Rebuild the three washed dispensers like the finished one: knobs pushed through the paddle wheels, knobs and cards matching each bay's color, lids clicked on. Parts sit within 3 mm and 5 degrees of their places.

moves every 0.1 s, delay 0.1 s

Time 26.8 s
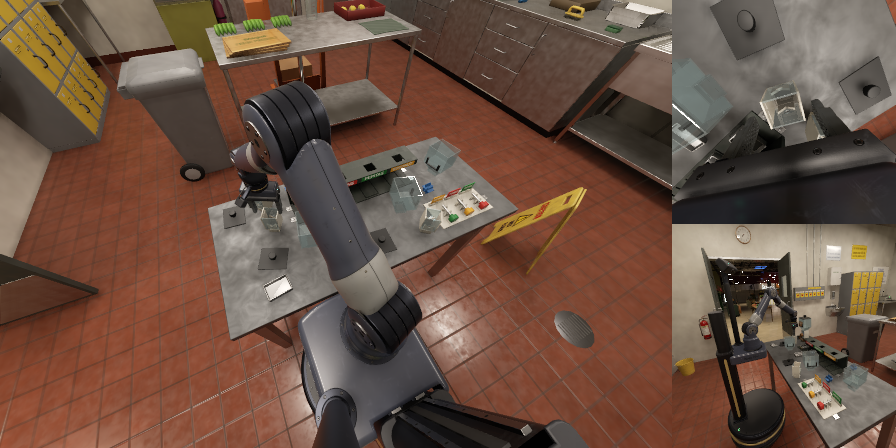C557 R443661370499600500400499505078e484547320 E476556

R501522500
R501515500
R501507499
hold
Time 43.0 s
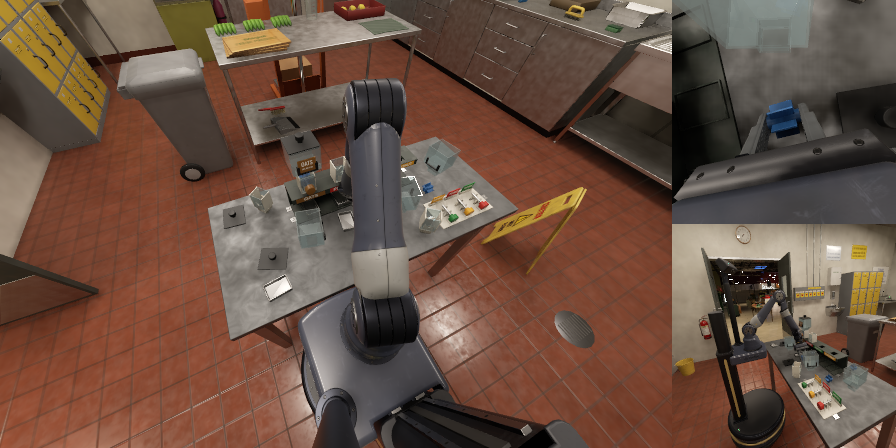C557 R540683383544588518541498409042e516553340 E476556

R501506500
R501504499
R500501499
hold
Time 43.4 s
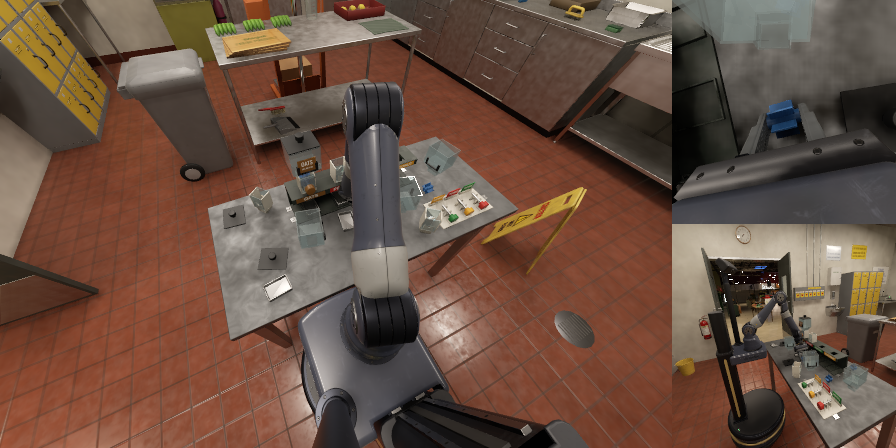C557 R540686383544588519541498409042e516555342 E476556

hold
R500500499500500501514
hold
hold
hold
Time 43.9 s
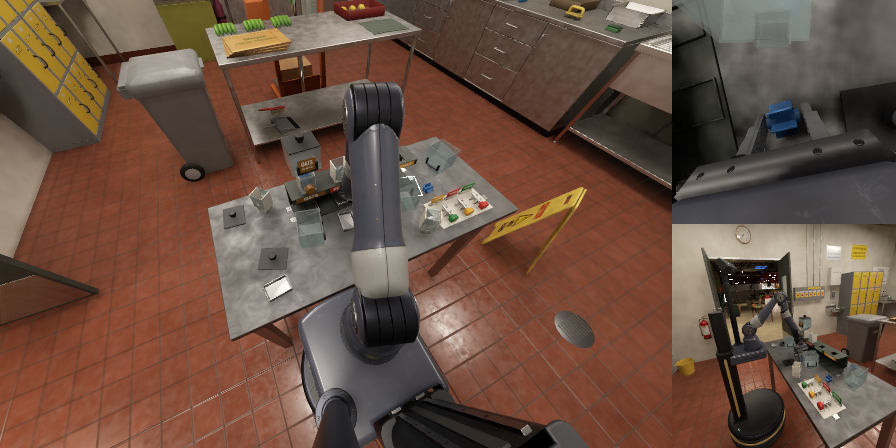C557 R540686383544588518541499409054e516555342 E476556

R500498500
R497491498
R492484496
R489479494499501500500
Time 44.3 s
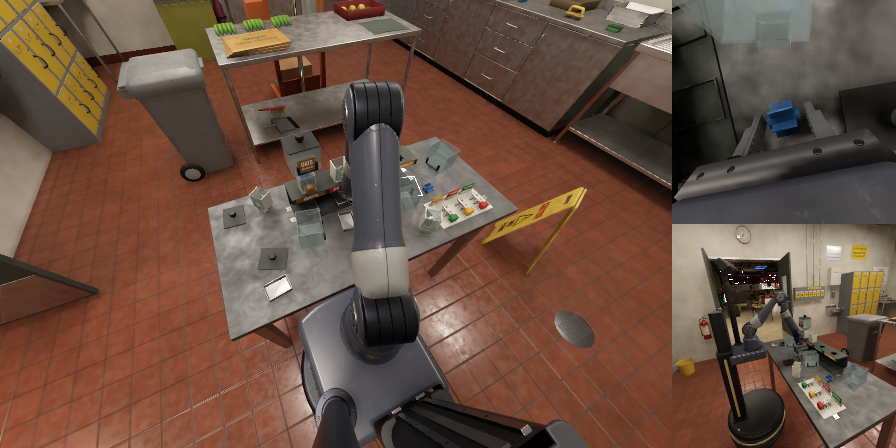C557 R539684383544588518541499409056e516554341 E476556

R489477494499503501484
R493482495499512503500
R497488496498522506500
R501492497498529509500
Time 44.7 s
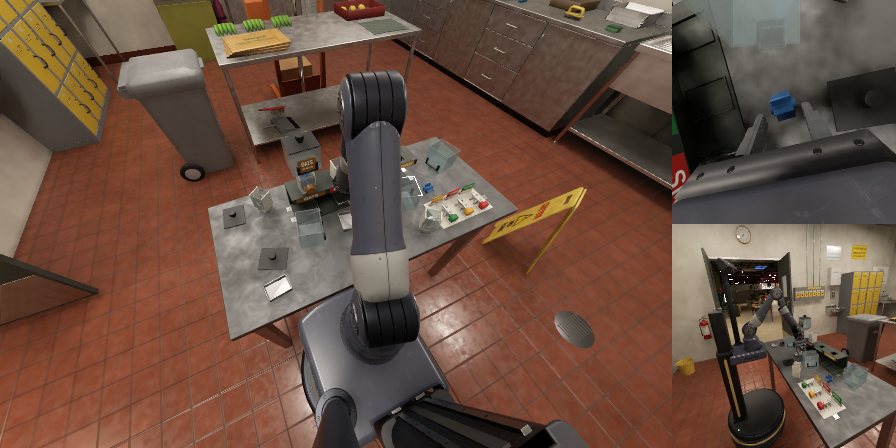C557 R535675381543589512530499404042e515548335 E476556

R504493498499532511500
R504494499501533512500
R504493500502534511500
R503493501503534511500
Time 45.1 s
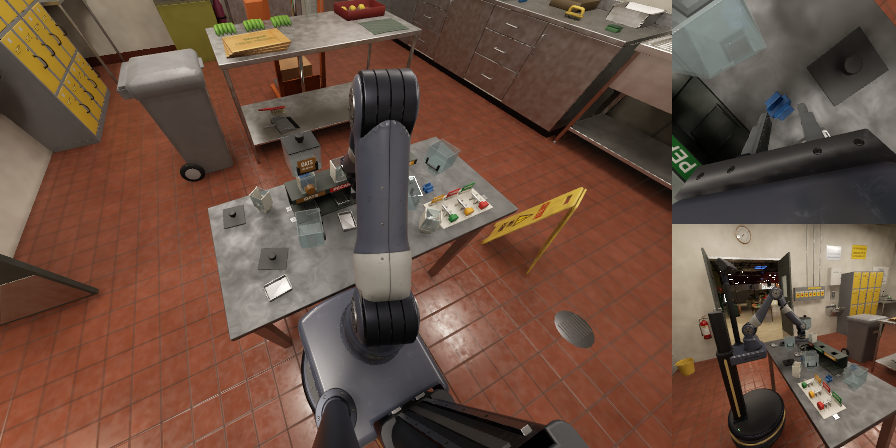C557 R536673380529595494482500402040e521547335 E476556

R503493501504534511500
R503492501505534510500
R503491502506533508500
R503490503508532507500
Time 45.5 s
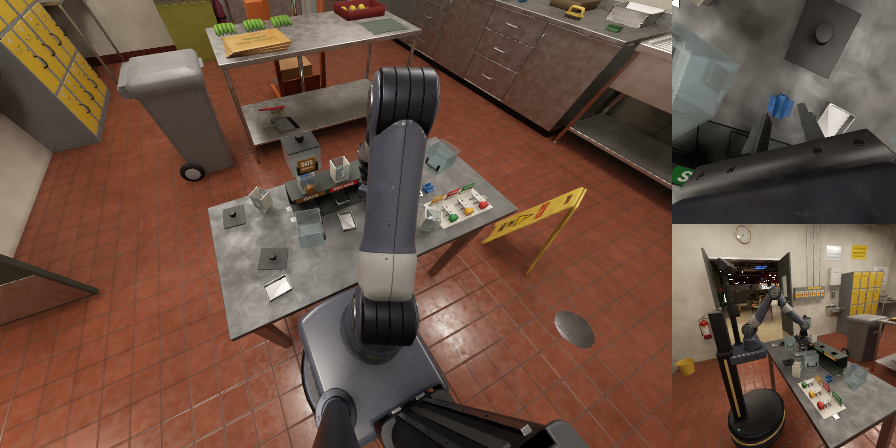C557 R537670381513599490441500419040e526546333 E476556

R504492503508530506500
R504498503506524505500
R502505502504517503500
R501510500503509501500
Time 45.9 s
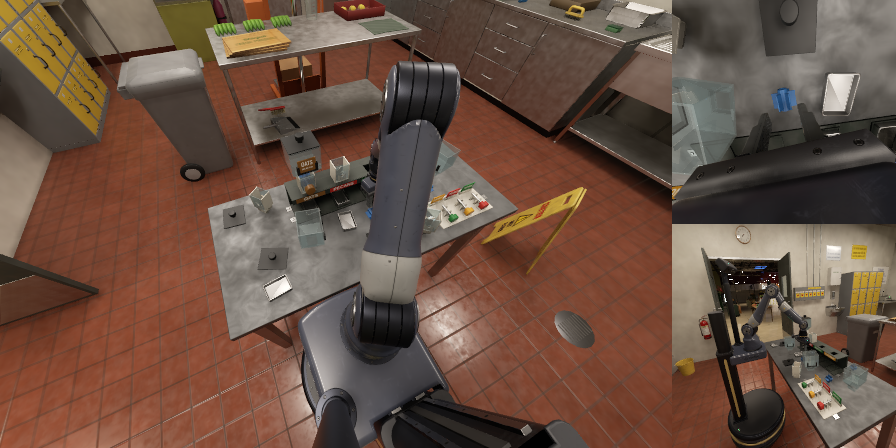C557 R538667383501600498412500452040e530544330 E476556

R500512499
R500508499
hold
hold
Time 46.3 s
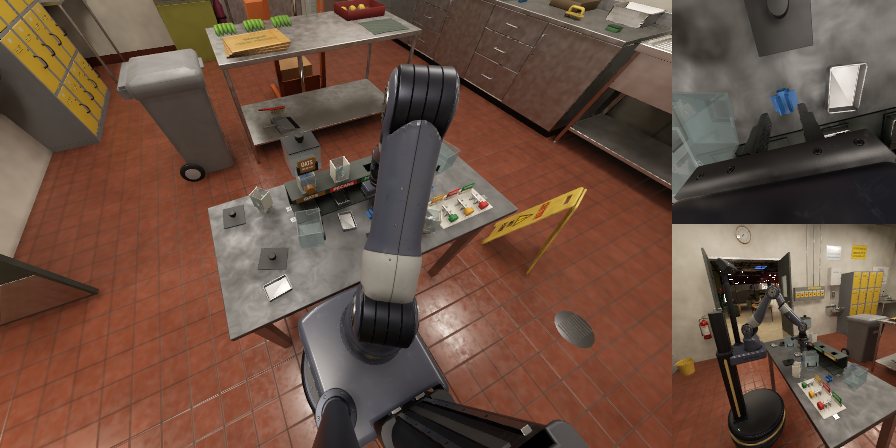C557 R539671383500600500408500460040e531545332 E476556

hold
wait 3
R500509500500499500500
R500518501500499500492
R500519500500499500500
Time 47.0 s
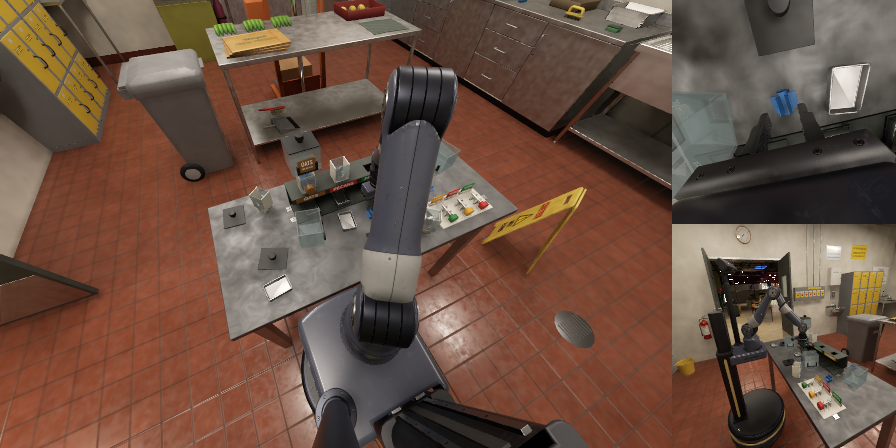C557 R539675383500600500409500459034e531548334 E476556

R500515500
R500509499
hold
hold
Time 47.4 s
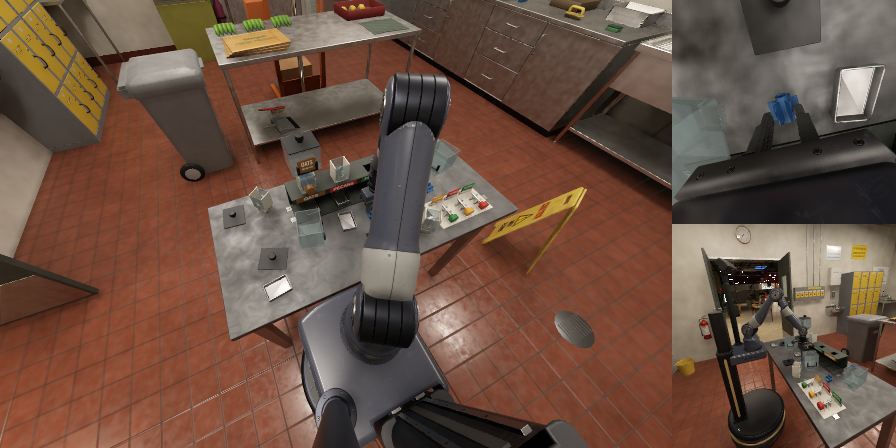C557 R539680383500600501409500458032e531550337 E476556

R500499499500500500486
hold
hold
hold
hold
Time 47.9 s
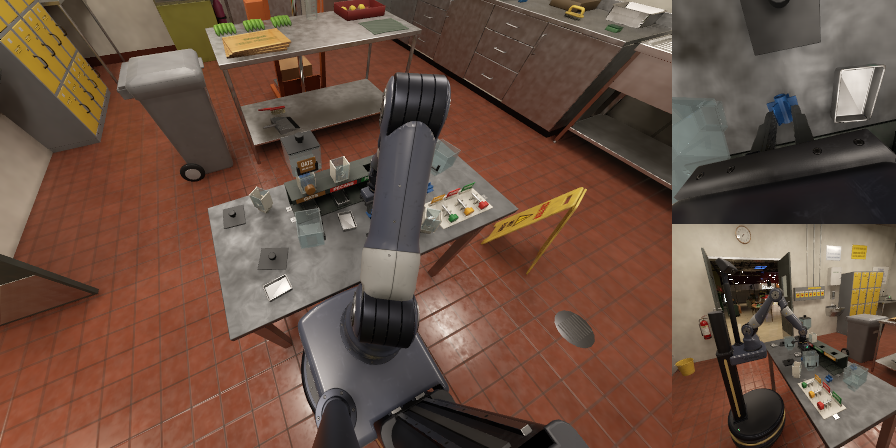C557 R539679383500600501409500458024e531550337 E476556

hold
R500489499
R499476498
R493459497499500500500
R486447496497500499500
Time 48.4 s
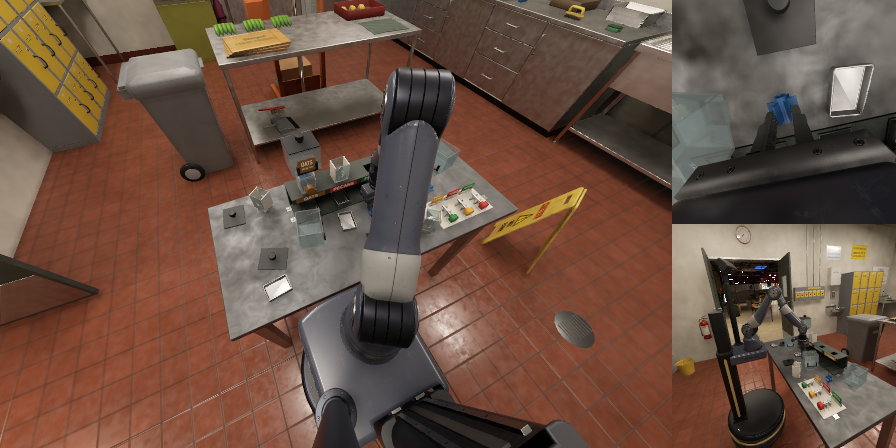C557 R538673382500600500409500458024e531547334 E476556

R479441500496500499500
R473441506496500499500
R470444514496500499500
R468447520496500498500
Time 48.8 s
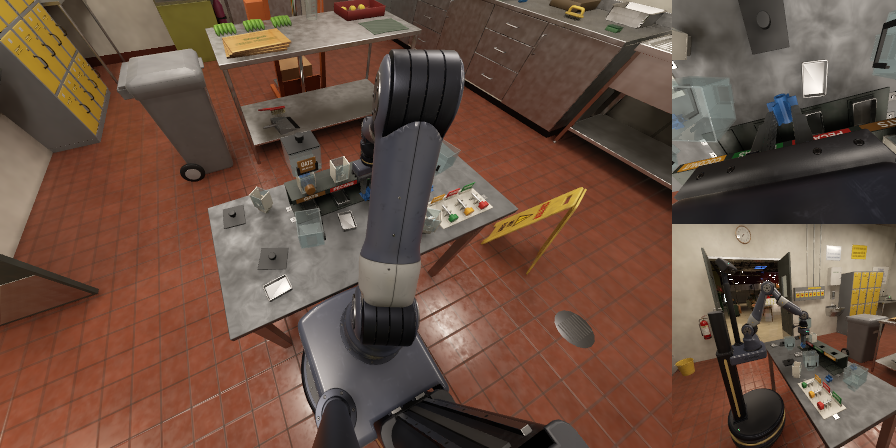C557 R528648384502600495409500458024e525538322 E476556

R467450527496500498500
R467453531496500499500
R469460535497500499500
R471469536497501499500
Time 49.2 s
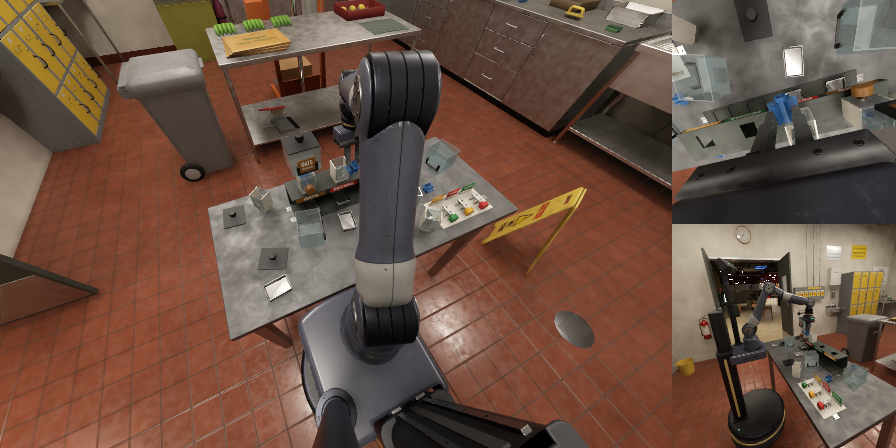C557 R515627397504599490409500458024e519538323 E476556

R478489530
R486507522499500500500
R493515512
R498515504
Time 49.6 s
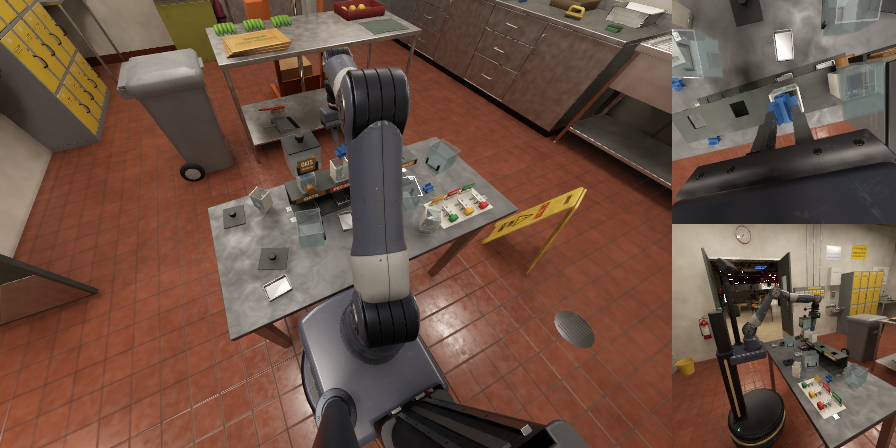C557 R507624408506599487409500459024e514547333 E476556

R500509499
R501503499
hold
hold
hold
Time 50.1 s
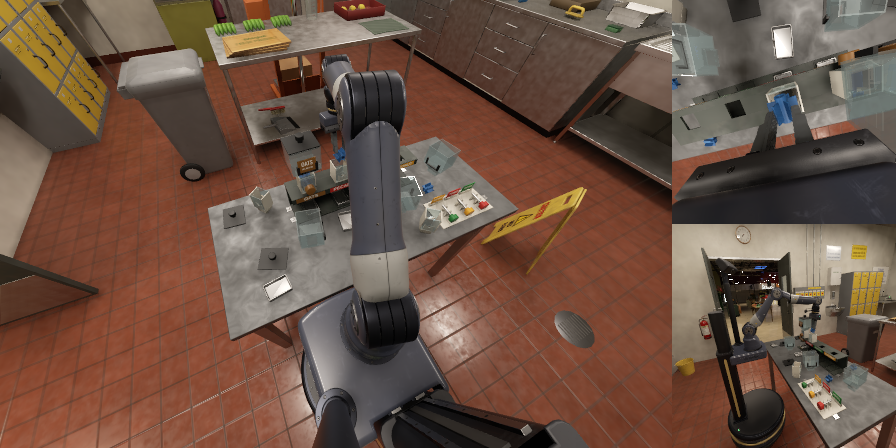C557 R506627409505599487409500459024e514548335 E476556

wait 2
R500507498
R500514498499499500500
R500515499
R500511500
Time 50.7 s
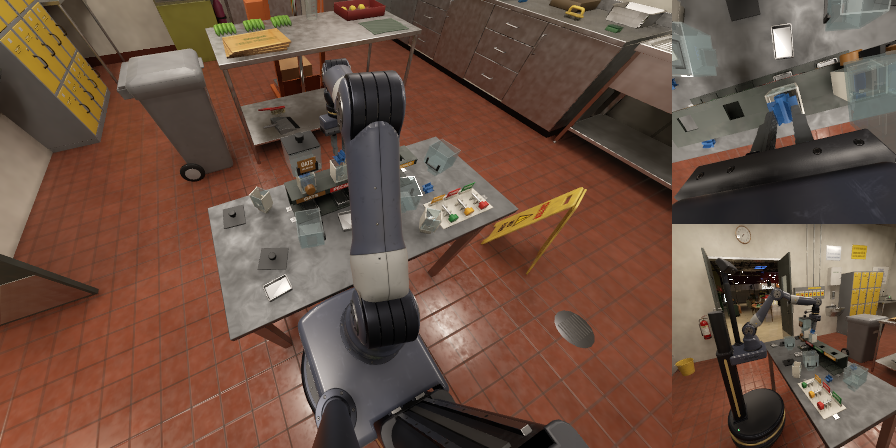C557 R506630409505599486409499458024e514549336 E476556

R500506501
R499503502
R500502501504500502500
R501503498507500503500
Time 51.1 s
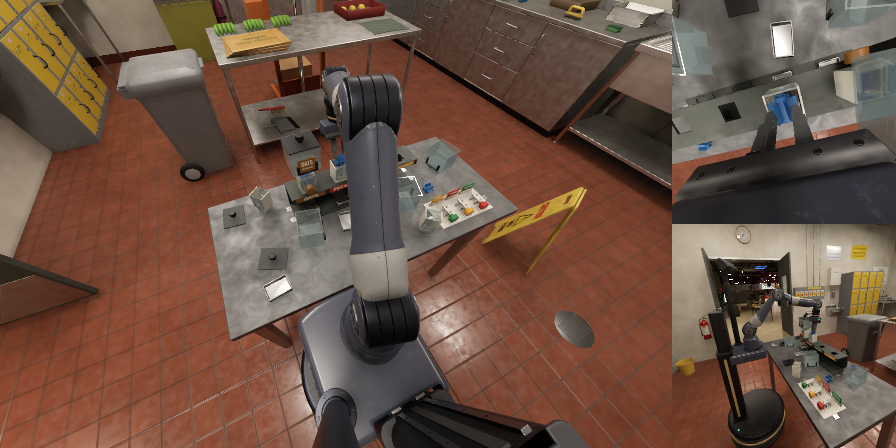C557 R506634410506599486409499458024e513551338 E476556

R502504496509500504500
R501506496508500504500
R501503497505501502500
hold
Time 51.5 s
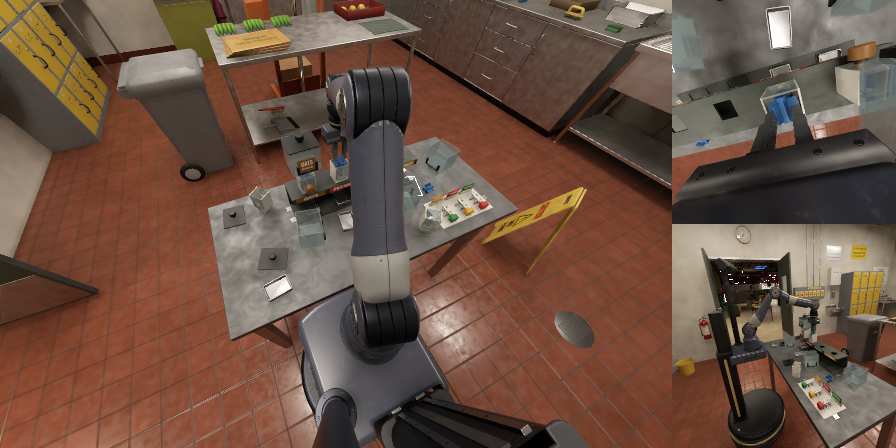C557 R506636409501600497409499458024e515546332 E476556

R501499499
hold
R501501499
R500507499
R500514499
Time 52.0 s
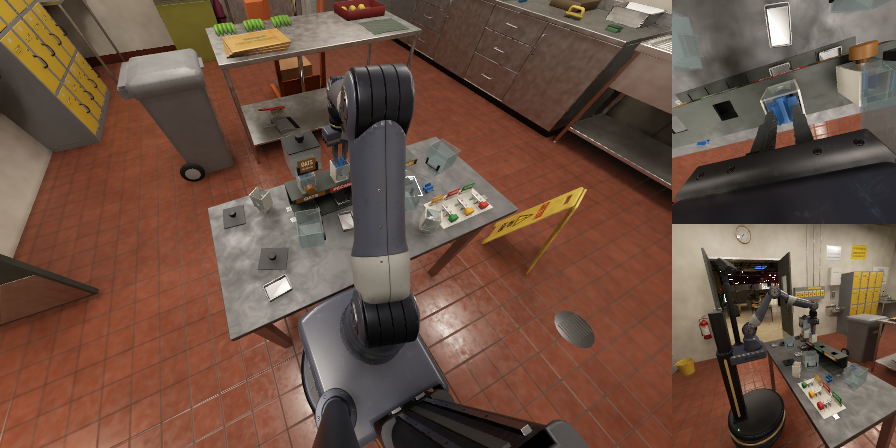C557 R506637408500600499409500459024e515545332 E476556

R500517500
R501517499
R501515499
R501510499501500501510
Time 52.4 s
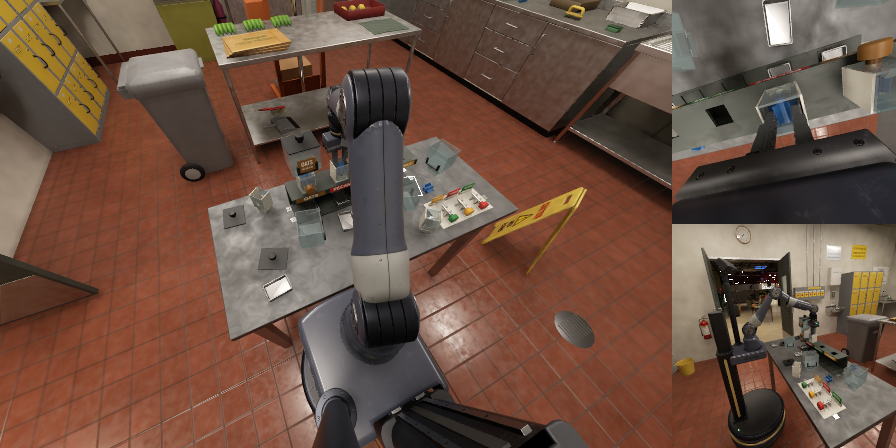C557 R506643408500600499409500459024e515547334 E476556

R500504499501500501504
R500499499500500500500
R500491499
R501481499
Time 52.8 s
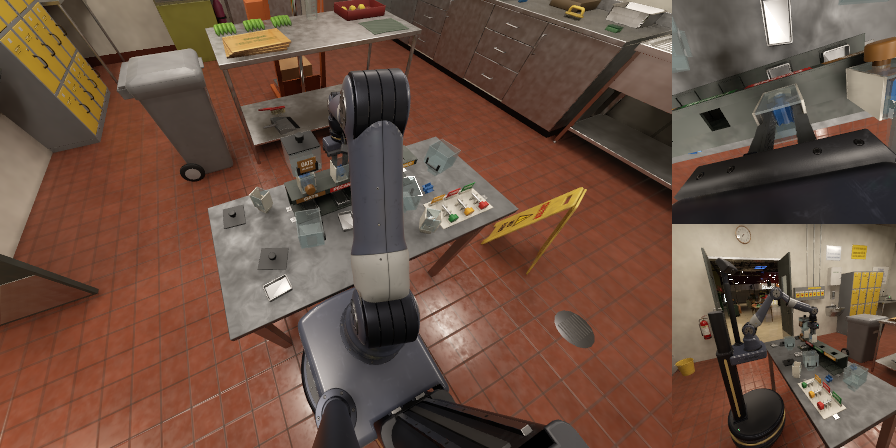C557 R506646408500600499409499459028e515548335 E476556

R501471498
R502466495500500500540
R507462482500500500540
R510461467500500500540
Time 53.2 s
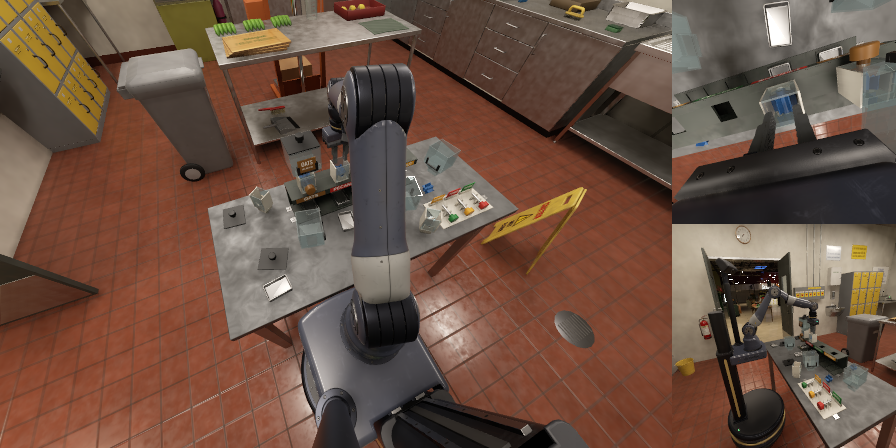C557 R507635408500600499409500459030e516544330 E476556

R506463456500501500539
R498467450500502500500
R486472449500506500500
R475476450499510500500
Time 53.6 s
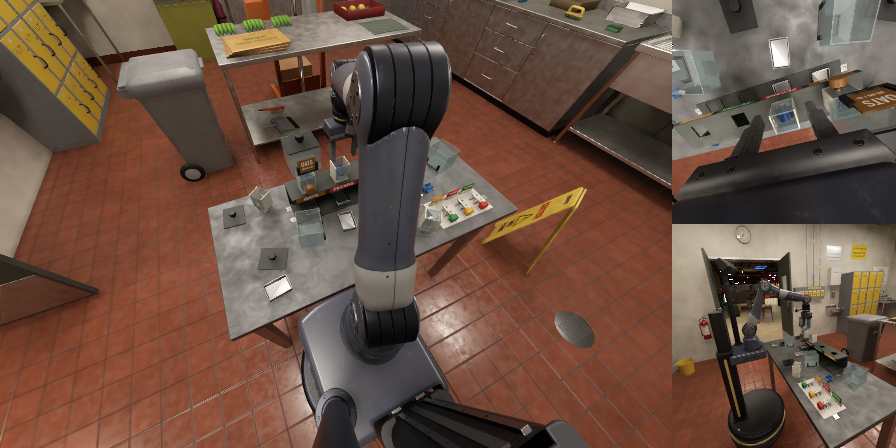C557 R508620391500600500408500460066e518532312 E476556

R463483456499514500500
R454490462499517501500
R446499471500518501500
R442505481500519501500
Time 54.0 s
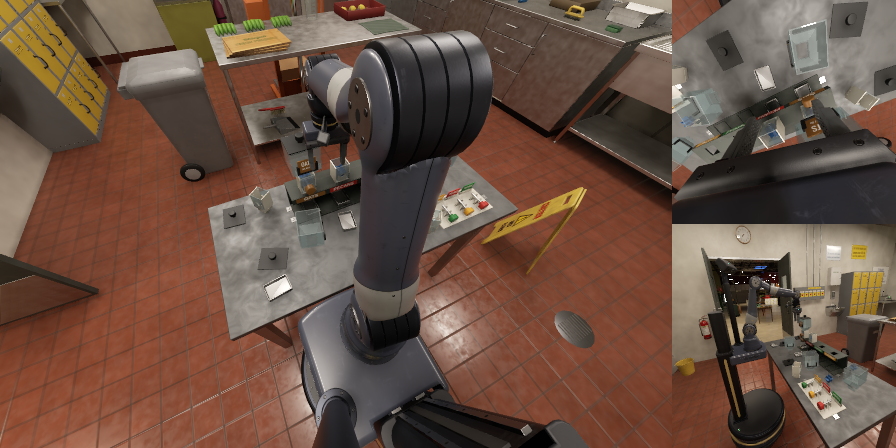C557 R493612373500600500402500479078e516527296 E476556

R441512492499519501500
R441518501499519501500
R443524508500519500500
R446527514500518501500
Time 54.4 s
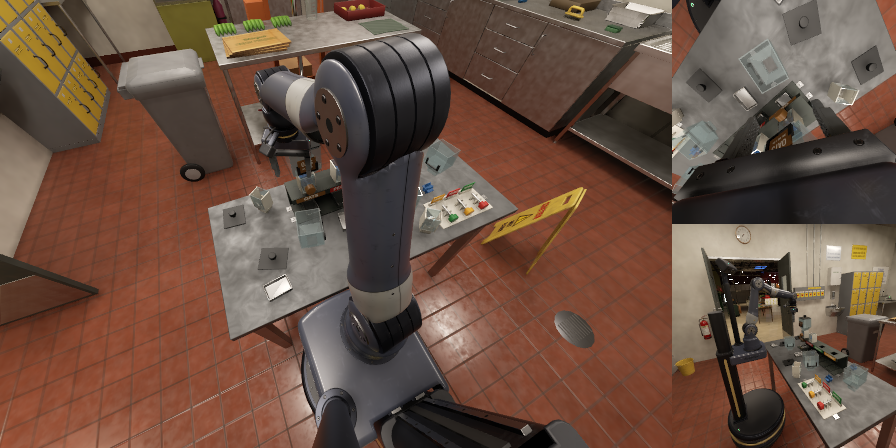C557 R469617369500600500400500506078e508529300 E476556

R449530519500517501500
R452534524500517501500
R456537527500515501500
R460539529500512501500
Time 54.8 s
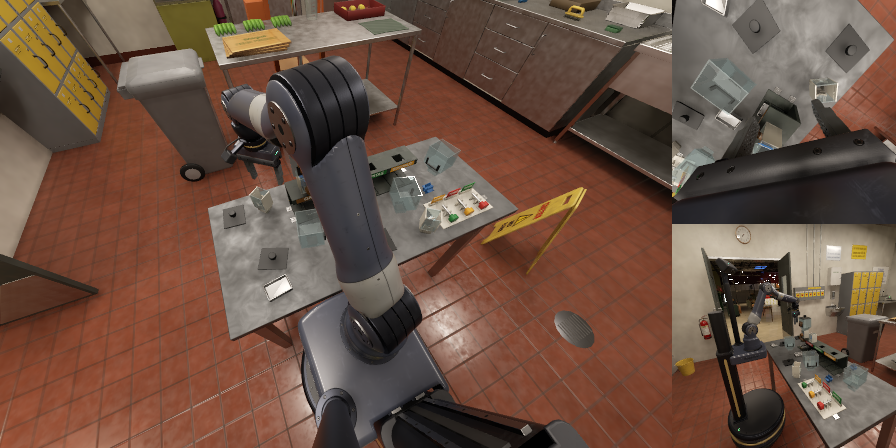C557 R447629377500600500405500532078e493538313 E476556

R466540531500508501500
R472541531501505501500
R480540525
R487535517
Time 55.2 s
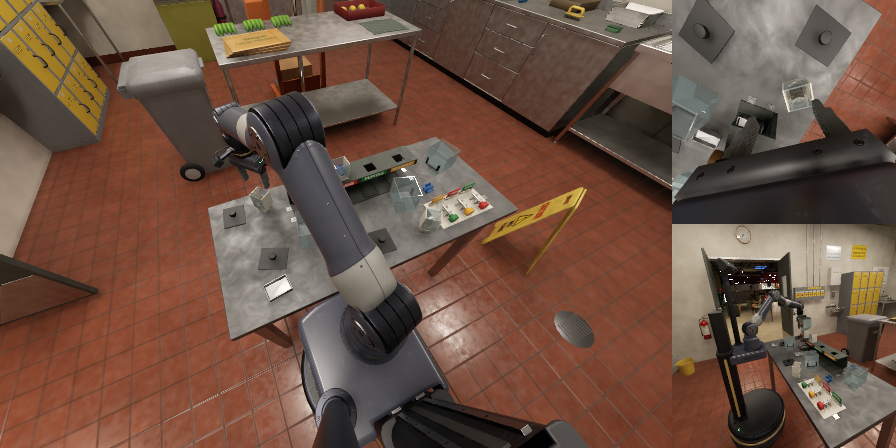C557 R433646390500600500410500544078e481555327 E476556

R494526509
R499517503
R501508500
R501503499500500500500
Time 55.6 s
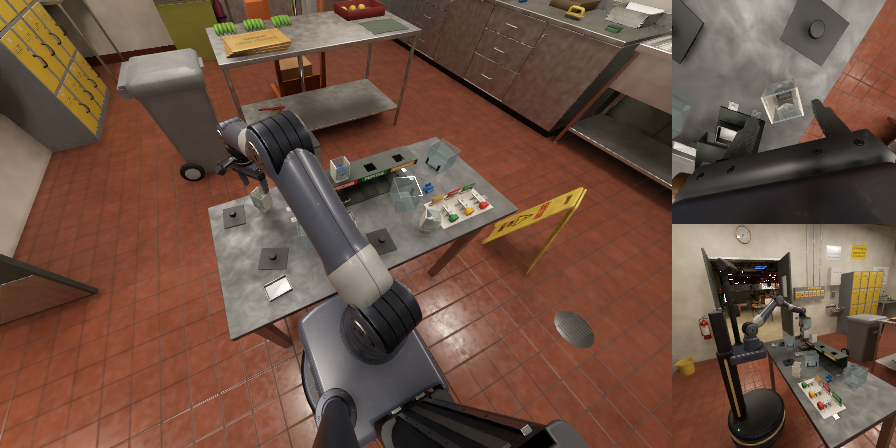C557 R429657394500600500410499545078e476564333 E476556

hold
R501499500
hold
hold
hold
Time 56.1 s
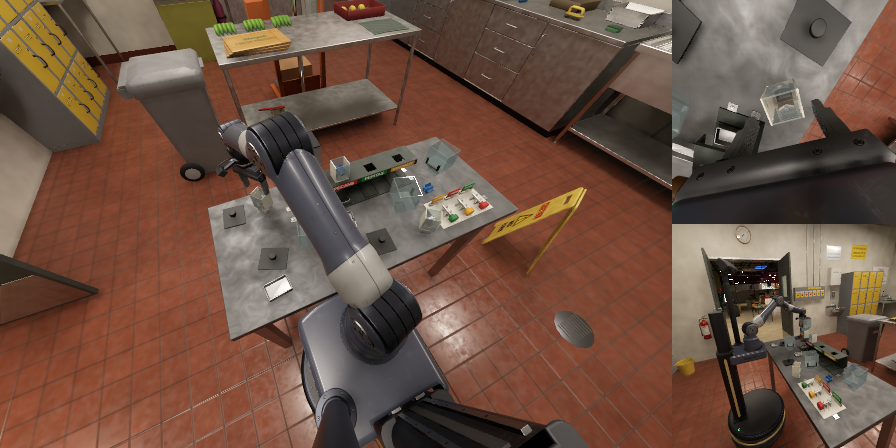C557 R429658394500600500410500545078e476564333 E476556

hold
R502506500
R503514500
R503521500
R502523499500501500489
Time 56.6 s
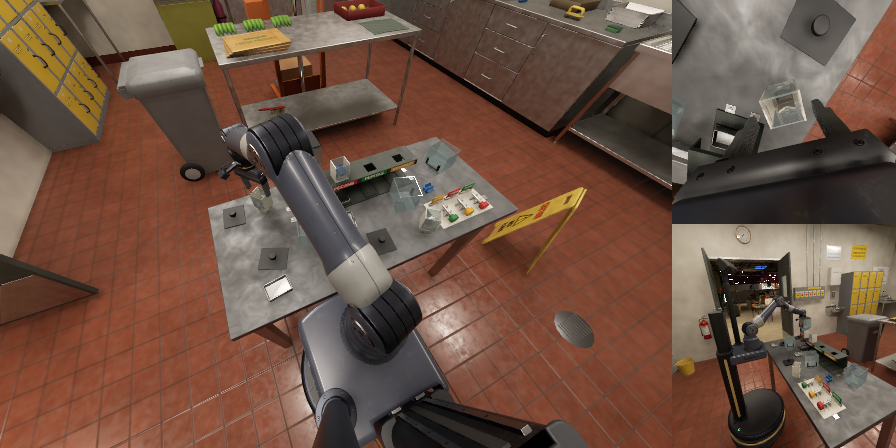C557 R430664395500600500410500545078e475567334 E476556

R501519499
R501513499
R501506499
hold
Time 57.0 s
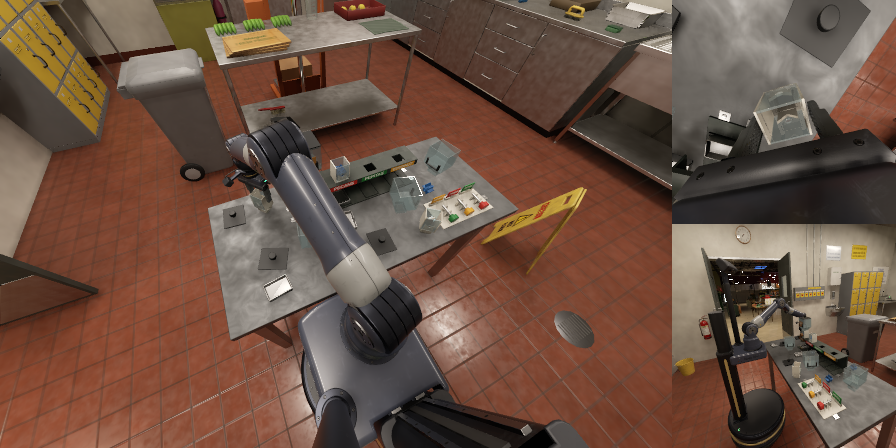C557 R430670394500600500411500545067e474569336 E476556

hold
R501499500500500500487
hold
hold
hold
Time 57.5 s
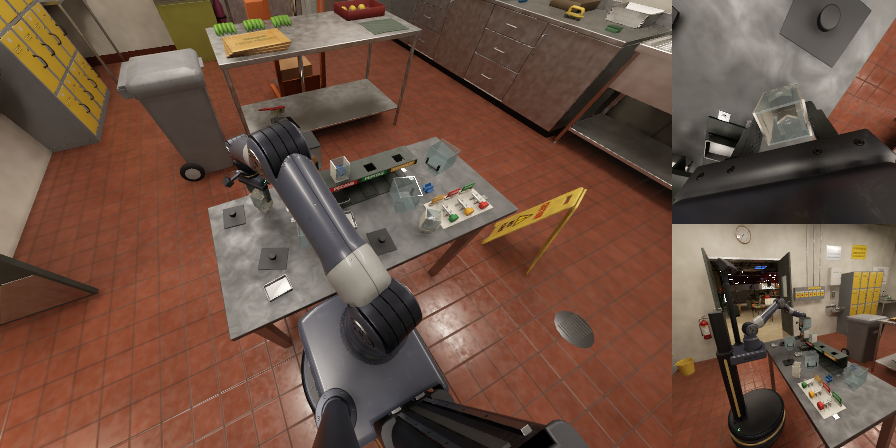C557 R430670394500600500411500545058e474570336 E476556

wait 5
R502499500
hold
hold
R501499499
R501497499
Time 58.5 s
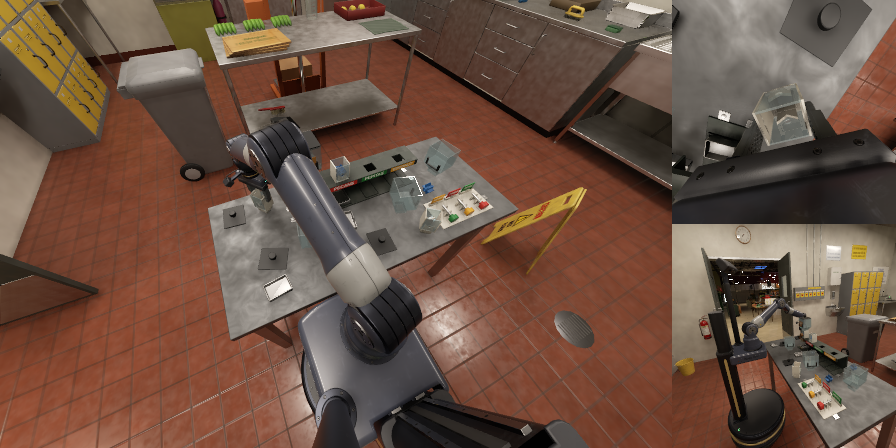C557 R430670395500600500411500545058e474570336 E476556

R501489499
R501477502
R502462512500498500500
R505452523500495500500
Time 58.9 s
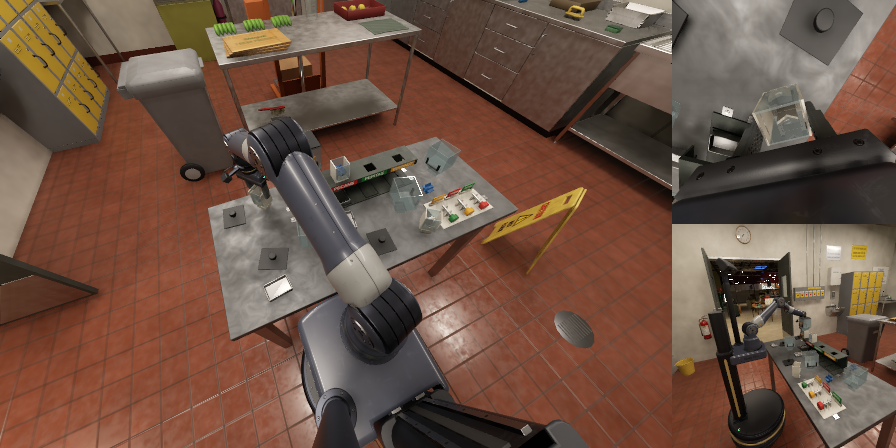C557 R430664395500600500411500545058e475568335 E476556

R513448531500490500500
R521450534500485500500
R530454535500481500500
R538458534501478500500
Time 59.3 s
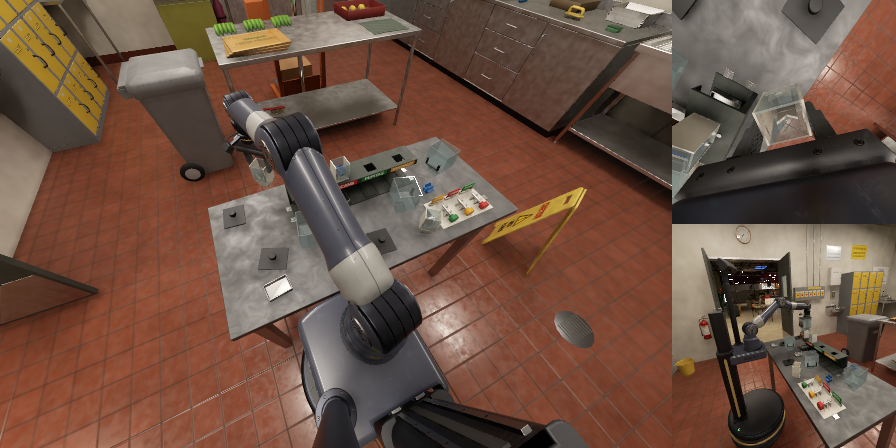C557 R436643409500600500404500529058e480567338 E476556

R545463531501476500500
R549468527500476500500
R554473525500476500500
R557477522500477500500
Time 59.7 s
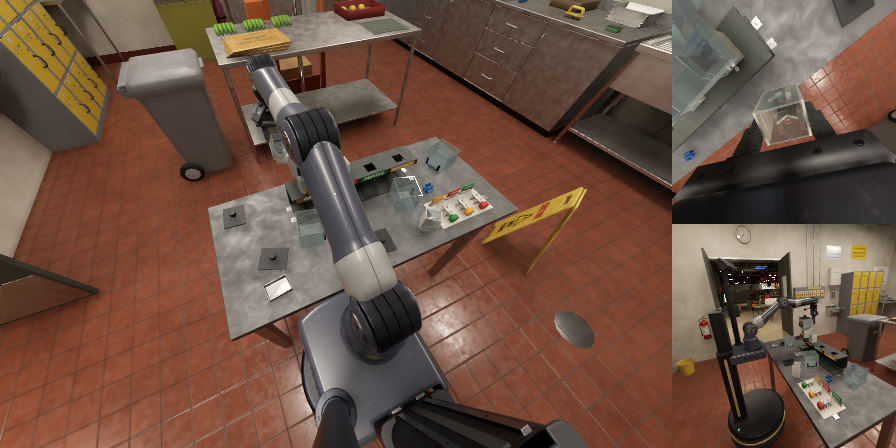C557 R456627422499600500400499494058e489568344 E476556

R560480518501479499500
R562484515501482499500
R564487512500486500500
R565491509500490500500
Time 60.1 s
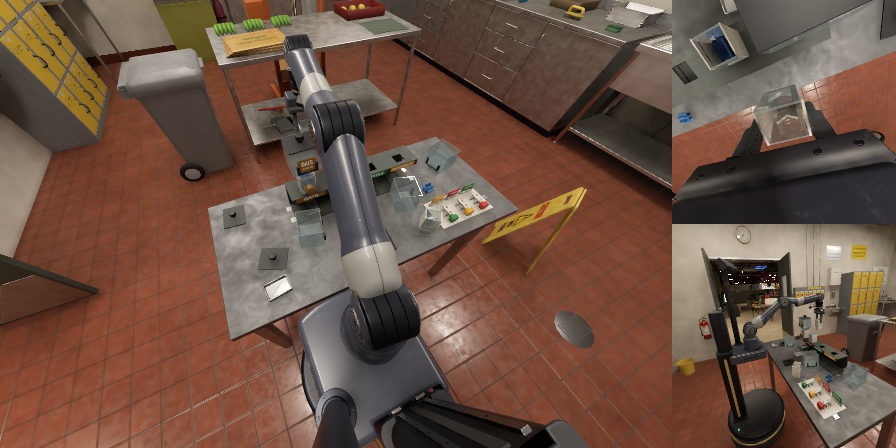C557 R485619430499600500407499463058e505565347 E476556

R565494505
R564497502
R565502498500500499500
R565507494
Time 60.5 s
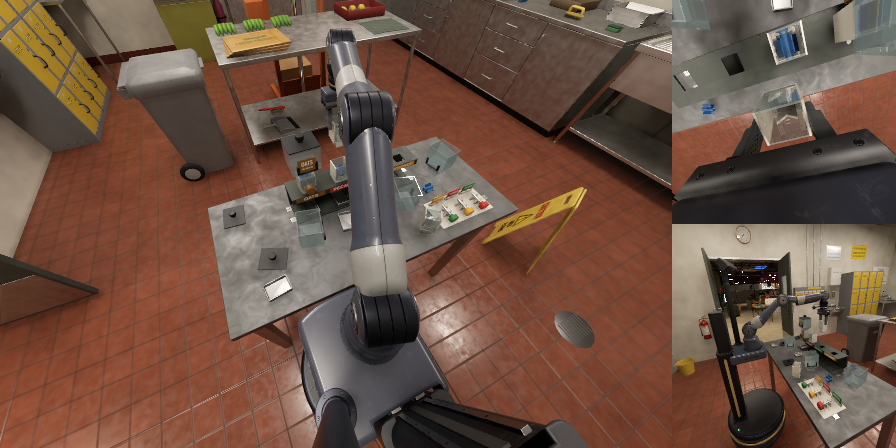C557 R509618431499600500409499459058e515561346 E476556

R561514488
R554520484
R539527483
R523530486
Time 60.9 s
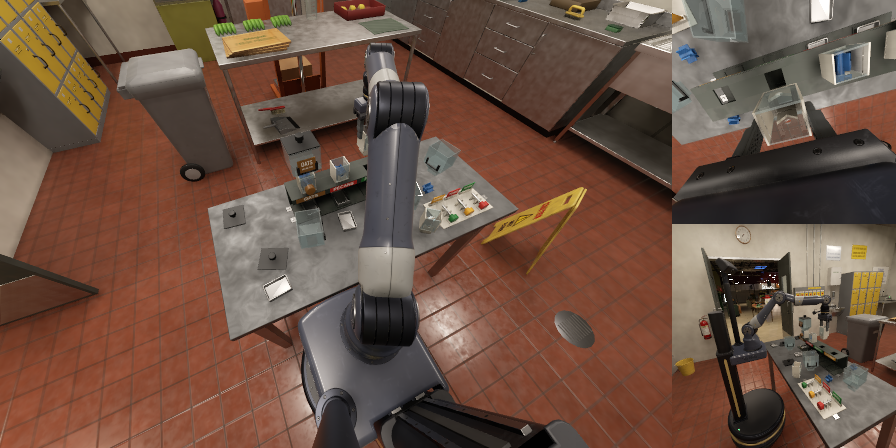C557 R534626425499600500409499459058e526555342 E476556

R509526491
R502518496
R500509499
hold
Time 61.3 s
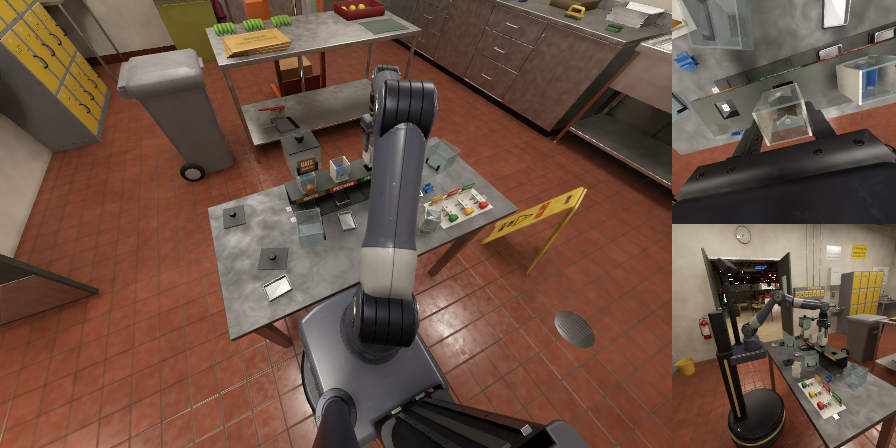C557 R538636422500600500409500459058e529554341 E476556

hold
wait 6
R499499498
hold
hold
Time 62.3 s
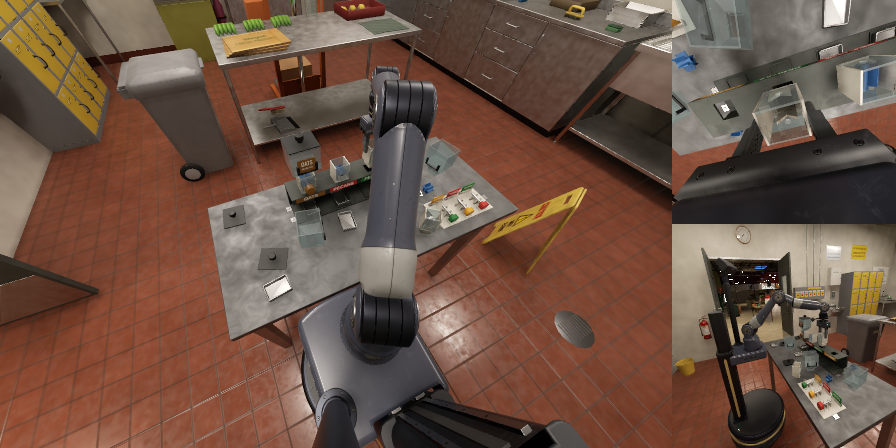C557 R537636422500600500409500459058e529554341 E476556

hold
R500503499
R499508498
R499511498
R500510499
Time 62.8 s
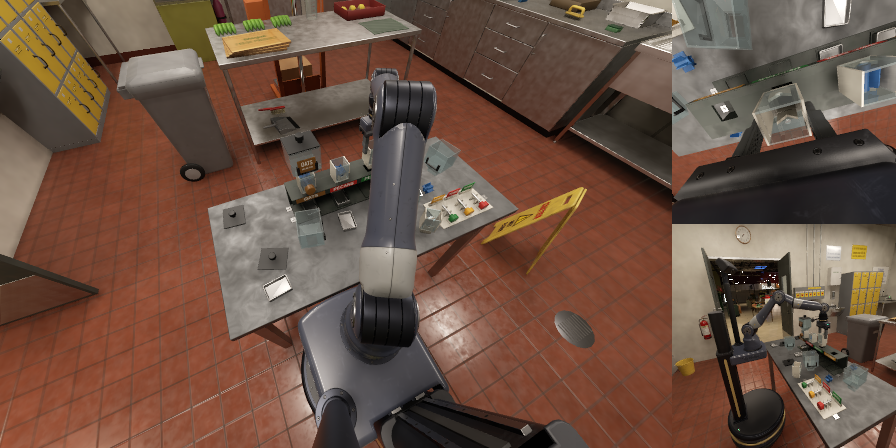C557 R537638422500600500409500459058e529554341 E476556

R500511499
R500512499
R500511499
R500508499
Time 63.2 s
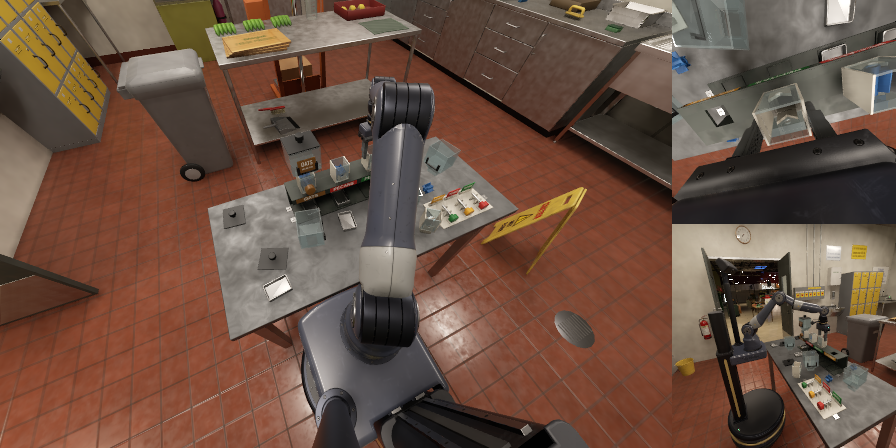C557 R537643422500600500409500459058e529556342 E476556

R500505499
R500502499
hold
hold
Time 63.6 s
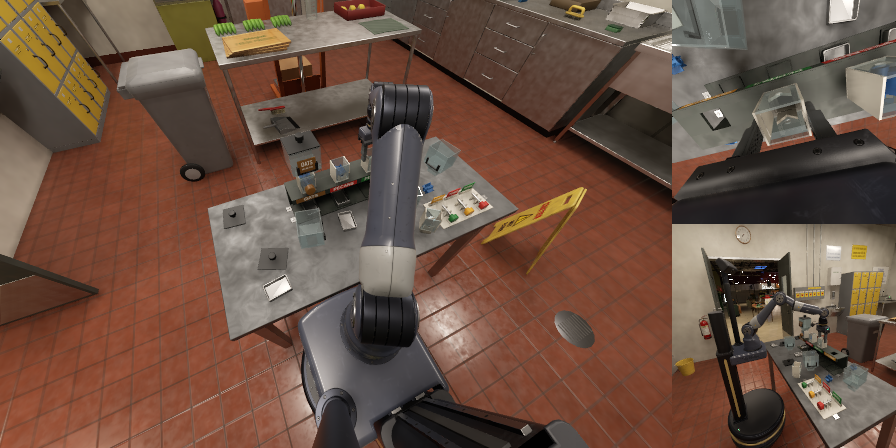C557 R537646422500600500409500459058e529557343 E476556

R500500499500500500510
hold
hold
hold
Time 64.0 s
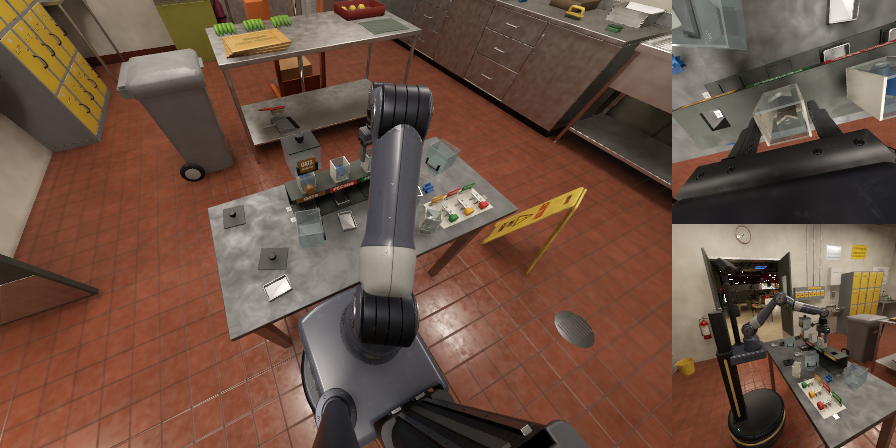C557 R537646422500600500409500459068e529557343 E476556

R501497499
R501490499
R501481499
R501472498500499500500
